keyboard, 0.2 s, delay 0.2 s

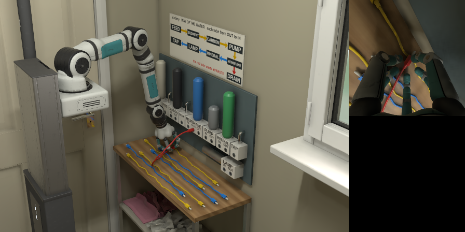R -24 1124 2325, 31 92 26, 57 4 -82, 40, tips 0 -28 147, 27 -8 147, 16 23 147, -17 23 146, -26 -9 147. Base. Camera 1956, 0 38 93, 100 1 0

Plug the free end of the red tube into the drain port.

> d3 f4 w4 k1 j1
